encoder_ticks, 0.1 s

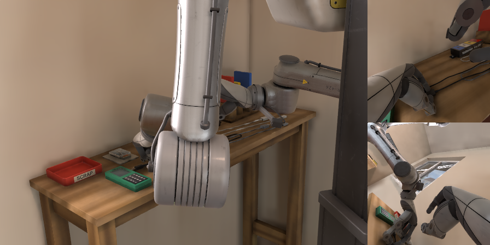R joints 12 11 -45 100 98 -37 -94, 415 194 133, 22 82 -53, -19 57 80, 15, tips 15 29 134, 17 73 136, 7 47 81, -11 44 71. L joints -22 12 -15 113 -9 -47 51, 430 277 3, 19 -29 -94, -89 -45 -5, 2, tips 17 -37 122, 19 -64 123, 7 -47 73, -11 -44 65. Torso joints 835. Base. Camera -574 415 449, 93 -18 -31, -21 -98 -4
2180,2173,1540,3190,3168,1625,976,15,15,29,134,17,73,136,7,47,81,-11,44,71,1801,2181,1874,3331,1949,1508,2633,2,17,-37,122,19,-64,123,7,-47,73,-11,-44,65,835,0,0,2048

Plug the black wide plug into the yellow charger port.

2181,2173,1540,3189,3168,1625,976,15,15,29,134,16,72,136,7,47,81,-11,44,71,1801,2181,1874,3330,1949,1508,2633,0,18,-46,119,20,-55,119,7,-47,71,-11,-45,62,835,0,0,2048
